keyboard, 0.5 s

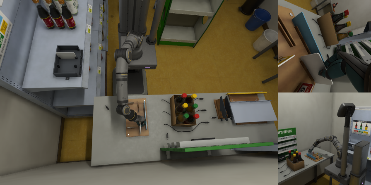R 104 1027 152, 6 91 -40, 100 -4 6, 0, tips 13 33 105, 17 46 106, 3 46 105. Base. Camera 1098, 9 93 35, 100 -9 0

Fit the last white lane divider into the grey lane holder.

> a34 r84 w10 e11 x1
